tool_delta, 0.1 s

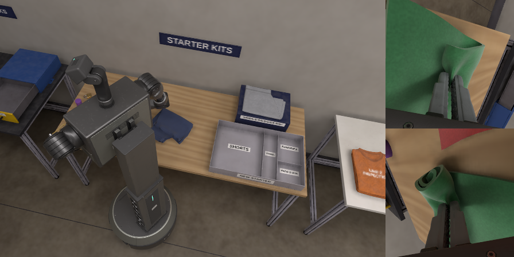R -580 1650 1237, -73 67 15, 66 74 -13, 4. L -615 1650 1072, -73 66 14, -65 -75 13, 7. Base. Camera 1681, 4 81 58, 100 -5 0

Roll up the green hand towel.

R498508494500500500498 L501498500501500500499 B500500500
